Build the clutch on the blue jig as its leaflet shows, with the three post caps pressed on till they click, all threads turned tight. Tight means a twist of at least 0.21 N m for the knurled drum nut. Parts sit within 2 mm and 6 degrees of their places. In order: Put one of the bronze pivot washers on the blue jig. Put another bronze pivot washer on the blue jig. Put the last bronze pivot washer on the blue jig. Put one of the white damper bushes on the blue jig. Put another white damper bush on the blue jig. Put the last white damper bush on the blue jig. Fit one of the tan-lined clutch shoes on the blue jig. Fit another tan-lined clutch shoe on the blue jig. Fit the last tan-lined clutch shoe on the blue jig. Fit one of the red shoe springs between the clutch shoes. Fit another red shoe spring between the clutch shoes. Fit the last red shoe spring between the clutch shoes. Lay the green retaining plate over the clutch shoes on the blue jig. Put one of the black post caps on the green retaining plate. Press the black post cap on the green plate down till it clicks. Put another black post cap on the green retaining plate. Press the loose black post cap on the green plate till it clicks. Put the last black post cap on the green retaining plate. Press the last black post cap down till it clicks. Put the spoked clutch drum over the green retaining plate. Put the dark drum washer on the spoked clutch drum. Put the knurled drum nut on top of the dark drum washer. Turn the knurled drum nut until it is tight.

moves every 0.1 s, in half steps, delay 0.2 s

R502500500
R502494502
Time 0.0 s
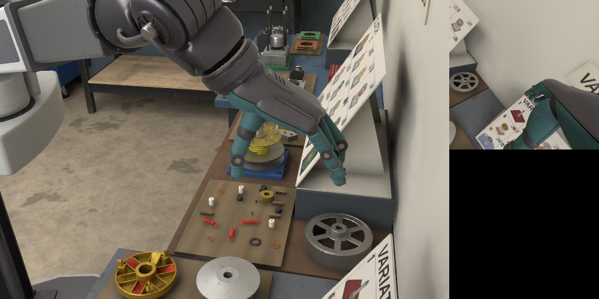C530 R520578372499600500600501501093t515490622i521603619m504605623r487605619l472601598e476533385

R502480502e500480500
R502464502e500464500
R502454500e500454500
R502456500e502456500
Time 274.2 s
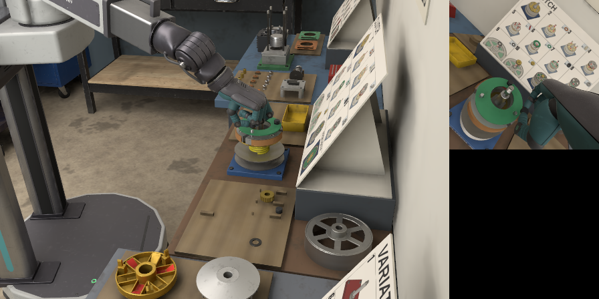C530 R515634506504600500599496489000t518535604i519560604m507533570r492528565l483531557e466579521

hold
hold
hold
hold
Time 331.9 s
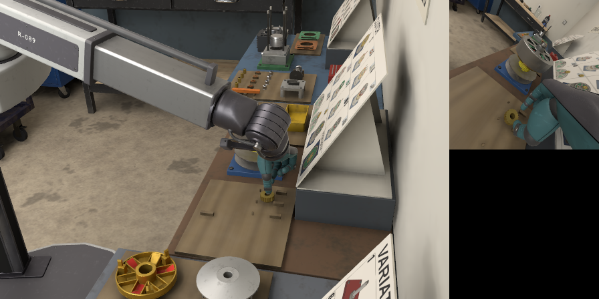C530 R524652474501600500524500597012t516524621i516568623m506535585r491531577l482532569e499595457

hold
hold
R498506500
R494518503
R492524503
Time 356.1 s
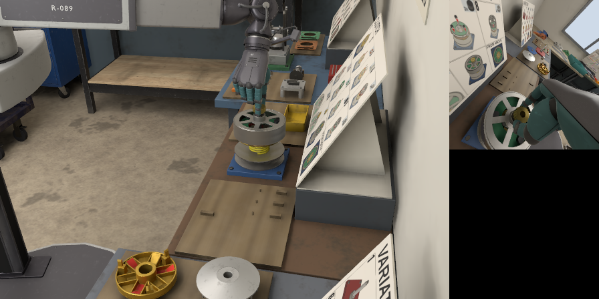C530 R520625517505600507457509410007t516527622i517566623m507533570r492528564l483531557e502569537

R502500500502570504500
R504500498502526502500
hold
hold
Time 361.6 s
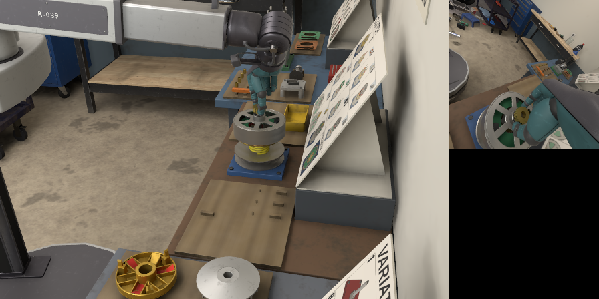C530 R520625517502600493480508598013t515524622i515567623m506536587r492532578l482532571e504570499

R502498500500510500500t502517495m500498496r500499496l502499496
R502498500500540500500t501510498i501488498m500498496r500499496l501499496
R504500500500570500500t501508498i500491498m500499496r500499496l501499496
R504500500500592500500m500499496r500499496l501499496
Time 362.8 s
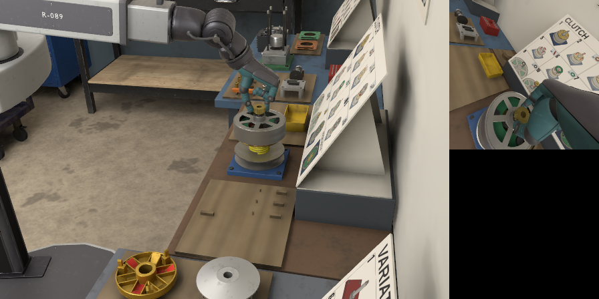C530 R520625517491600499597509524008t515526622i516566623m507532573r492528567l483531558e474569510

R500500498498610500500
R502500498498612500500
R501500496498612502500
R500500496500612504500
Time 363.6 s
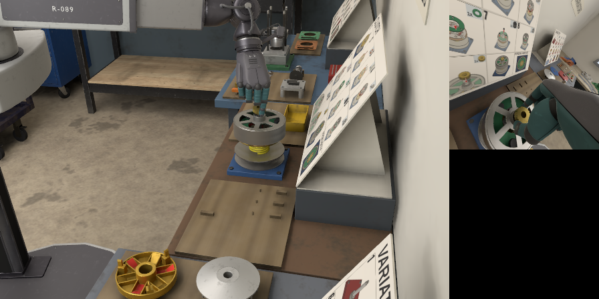C530 R521625517501600509502509400008t515527622i515567623m507533570r492528564l483531556e489570536

R498500500500614504500
R498500500502612504500
R498500500504598503500
R500500500502556504500
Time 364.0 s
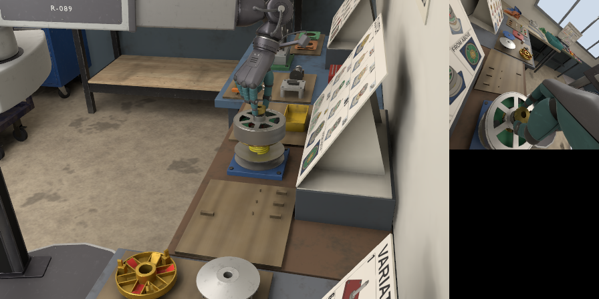C530 R520625516508600504426509433008t515526622i515567623m507533570r492528564l483531556e508570535

hold
hold
Rt502517494i503480495
Rt501508498i501491499r500500499
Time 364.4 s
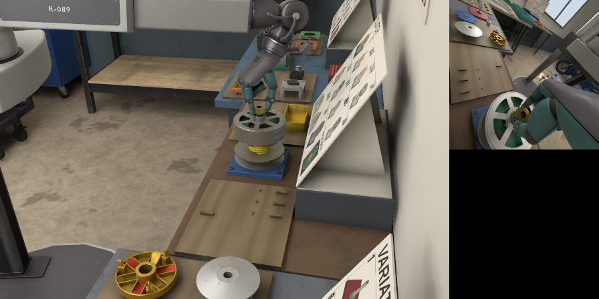C530 R520625516508600502408508463008t515526622i515566623m507533570r492528564l483531556e516570528

Rt500499500i500501500r500500499
R500500500r499500500
Rt500499500i500501500r499500500
Rr500500499
Rt500499500i500502500r501500500
Rt500495500i500506500m500500503r500500502l500500502
Ri500506500m500502505r499501505l500500505
Rt500497500m499502508r499501505l500499507
Ri500501500m499502511r499502509l500501509
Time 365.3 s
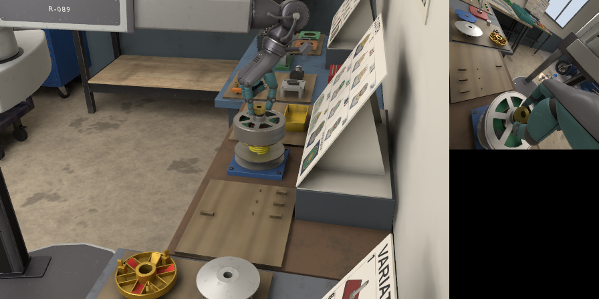C530 R520625517507600502408508463012t515524622i515569623m507533570r493528564l483531556e516570528

Rt500501500l500501505
Rm500501504r500502506l500501503
R502500500500476500500m500501503r500501503l500501502
R502500498500444500500m500501503r500501502l500501505
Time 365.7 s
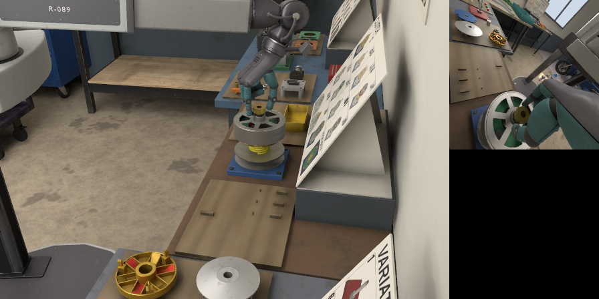C530 R520625517507600502408508463019t515520622i515574623m506535582r491530574l482531565e516570528

R502500500500416500500m500501503
R504500500500398500500m500501502r500500501
R504498500498390500500
R502498502498388500500m500500501
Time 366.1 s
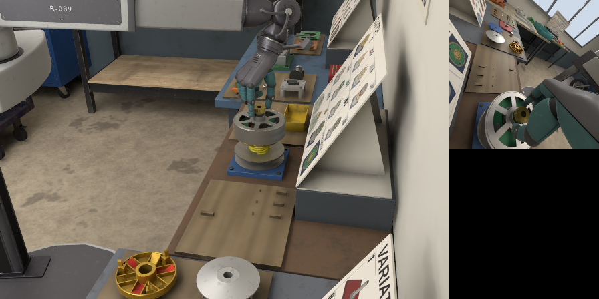C530 R520626517506600506428508431019t515521622i515574623m506536585r491531578l482532569e510570534

R502500502498388500500
R502500502498388498500
R502498502500388498500
R502498502500388498500
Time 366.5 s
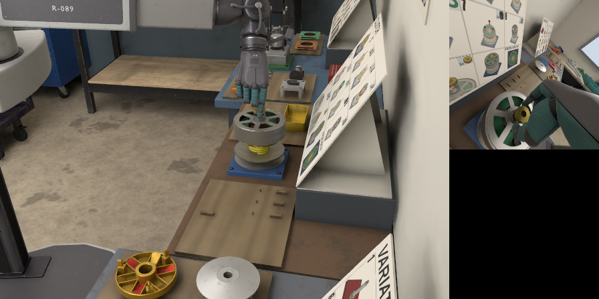C530 R521626517498600508503508400019t515521622i515574623m506536587r491531579l482532570e493570537

R500500500500388498500
R500500500500388498500
R500498500500390498500
R500498498500390498500
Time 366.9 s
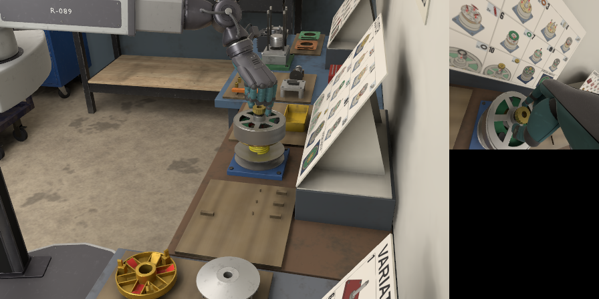C530 R521626518492600504577509437019t515521622i515574623m506536587r491531579l482532570e476569529

R500500498502388498500
R500500498502388498500
R502500498502390498500
R502500500502390500500
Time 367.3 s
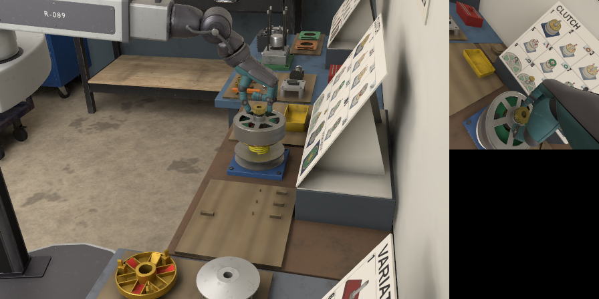C530 R520626518491600497598509516019t515521622i515574623m506536587r491531579l482532570e473569513

R500500500502388502500
R500498498500388502500
R500498498500388502500
R500500498502388502500
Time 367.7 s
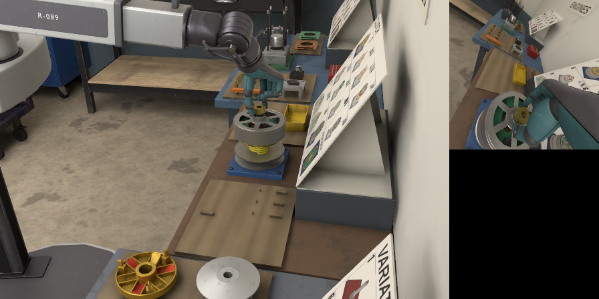C530 R520626518497600492554509584019t515521622i515574623m506536587r491531579l482532570e485570501

R502500498502422502500
R502498500500468502500
R500498500500492502500
hold
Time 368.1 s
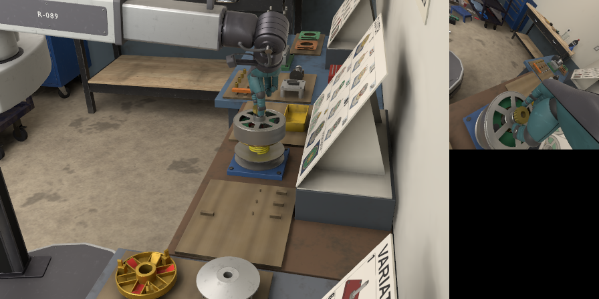C530 R520626517503600492483508598019t515521622i515574623m506536587r491531579l482532570e502570499

Rt500501500i500496500
Rt500505500i500492500
Ri500491499
Rt500505500i501492499
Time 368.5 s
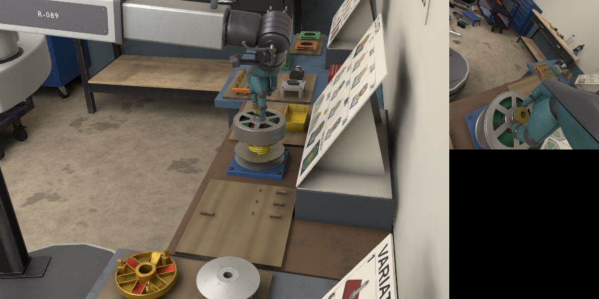C530 R520625517503600493479508597019t515521622i515573623m506536587r491531579l482532570e503570499

Rt500501500i500497500
Rt500510497i501489498m500499498r500499497l500500499
Rt501518494i502481496m500498496r500499496l501499497
Rt502522492i504477494m500498496l502499496
R502500498500502500500t502520493m500498496r500499496l502499496
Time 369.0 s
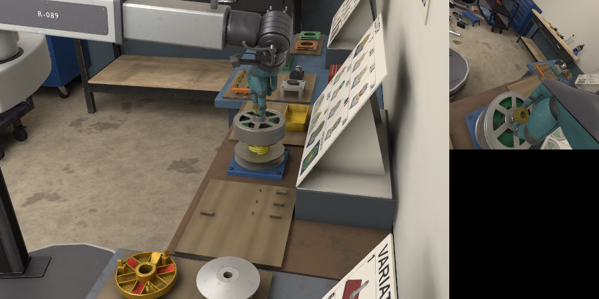C530 R520625517503600493479508597011t515525622i515567623m506536586r492531578l482532569e503570499

R502500500500524500500m500498496r500499496l502500496
R502500500500556500500t500513496i501485496m500498496r500499496l501499496
R504500500500584500500t500509498i499490498m500499496r500499496l501499496
R504500500502602500500i500489498m500499496r500499496l500499496
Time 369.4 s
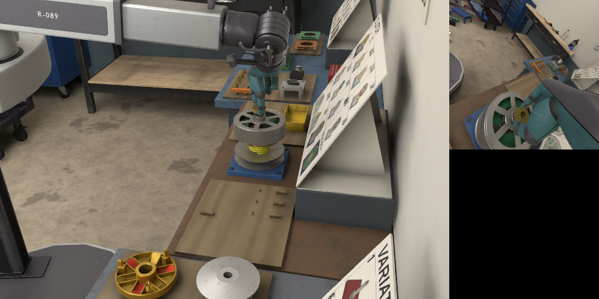C530 R520626518502600492492508599009t515526622i517566623m506533581r492530573l484531564e502570498

R504500498502608500500t501512497i501487498m500499496r500499496
R504500498500610498500t502515496i502484497m500499496r500499496
R502500498500610498500t503517495i503482496m500499496r500499496l500501499
R502500498500610498500t503520494i503480495r500500496
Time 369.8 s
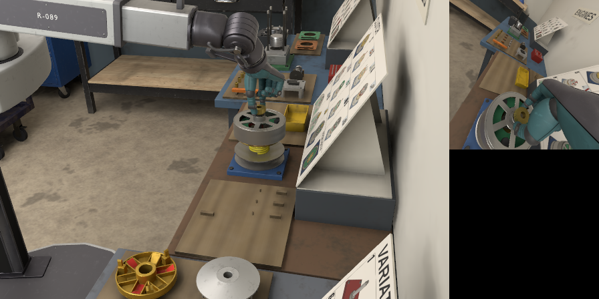C530 R520626518495600494564508577009t514525622i515566623m507532576r492529569l484530559e486570500

R502500498500610500500t504522493i503478494m500500497l500501499
R500500498500610500500r500500497l500501499
R500500498500610500500m500501498r500500497
R500500498500612500500m500501498
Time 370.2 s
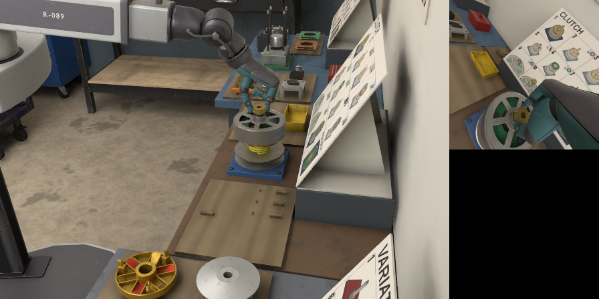C530 R521626518492600500600508503008t514526622i515566623m507531572r492528566l483531557e473569513

R502500498498612500500
R500500498498612502500
R500500498498612502500
R500502498500612504500
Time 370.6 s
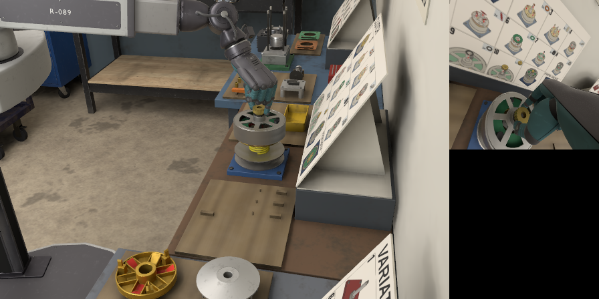C530 R521626517495600506569508428008t514527622i515567623m507532570r492528565l483531556e476570528

R498502498500612504500
R498500498500612504500
R498500500500612504500
R498502500502612504500
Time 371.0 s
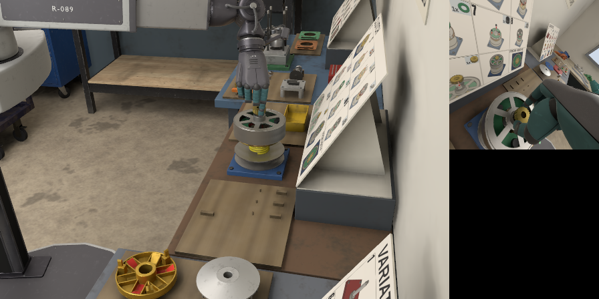C530 R521626517501600508491508401008t515527622i515567623m507532570r492528565l483531556e492570537

R498502502502612504500
R498500502502610504500
R500500502502578504500
R500500502502532504500
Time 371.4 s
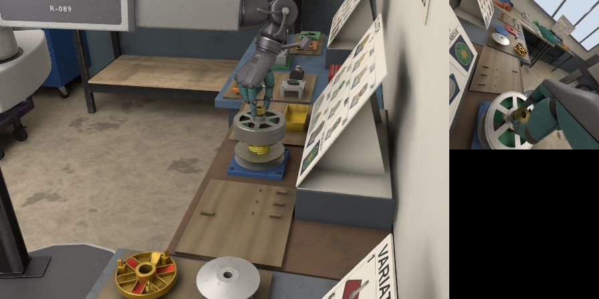C530 R520626516507600505420509441008t516527622i515567623m507532570r492528565l483531556e510570533

Rt502519493r500501498
R502500502502500502500
Rt500517494i503479495
Rt500508498i501490498r499500500
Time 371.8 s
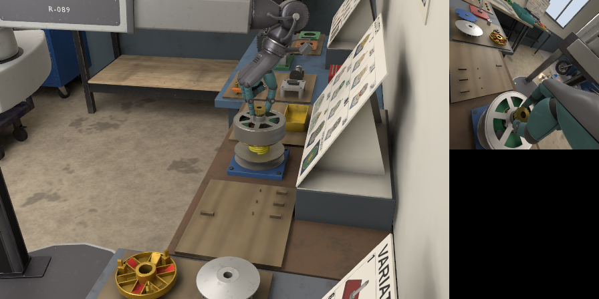C530 R520626516507600503408508462008t517527622i515567623m507532570r492529564l483531556e516570528

Rt500499500i500499500r500499501
Ri500501500
Rt500499500
Rt500499500
Rt500498500i500501500
Rt500494500i500505500m500500503r500501502l500500502
Rt499495500i500506500r499501506l499501505
Rt499497500m500502510l499500506
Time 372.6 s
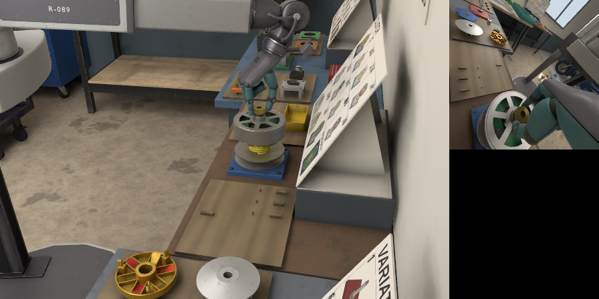C530 R520626517507600504408508462012t517524622i515570623m507532570r492528565l483531557e516570528

Rt499500500i500501500m500501506r499502509l500501509
Rt499501500m500503511r500502507l500501508
Rr500501503l500500506
Rm499502507r500501503l500500504
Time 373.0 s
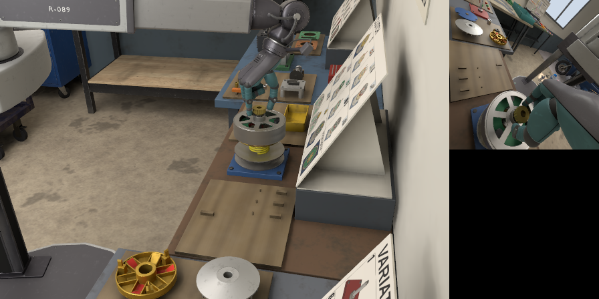C530 R520626517507600504408508462019t516521622i515575623m507534578r491530574l482532565e516570528

Rl500500502
Rm500501502l500501502
Rm500501501
hold
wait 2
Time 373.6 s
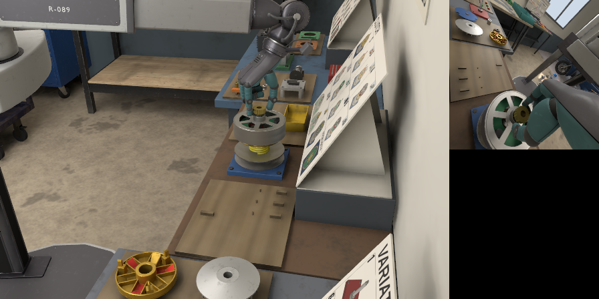C530 R520626517507600504408508462019t516521622i515574623m506536586r491531578l482532570e516570528

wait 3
R502500498500476500500
R502500498500444500500
R502500500500416500500
R502500500498398500500
R504500500498390498500
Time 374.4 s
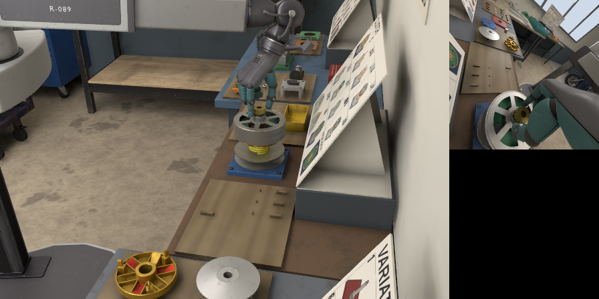C530 R520626517505600506422508438019t516521622i515574623m506536587r491531578l482532570e514570531

R504498500498388498500
R502498500498388498500
R502500502498388498500
R502500502500388498500
